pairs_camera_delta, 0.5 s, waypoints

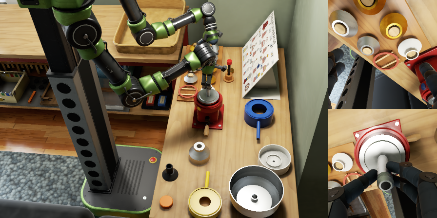R 207 -115 1805, 7 71 70, -33 68 -66, 11, tips 0 -14 144, 12 14 145, -12 15 146. L 218 -275 2023, -17 80 57, 58 55 -60, 115, tips 0 67 145, 12 -66 147, -12 -66 147. Base. Camera 2190, -9 -69 -72

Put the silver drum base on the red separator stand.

R: position x=+1 y=+11 z=+12 rotation rx=-0.2 ry=+0.0 rz=+0.1 grip=-11 thumb thumb_x=+0 thumb_y=+18 thumb_z=-8 index index_x=+0 index_y=-14 index_z=-6 middle middle_x=+0 middle_y=-15 middle_z=-6 | L: position x=+0 y=+0 z=+0 grip=+1 thumb thumb_x=+0 thumb_y=+0 thumb_z=+0 index index_x=+0 index_y=+0 index_z=+0 middle middle_x=+0 middle_y=+0 middle_z=+0 | base forward=+0 left=+0 turn_left=+0.0
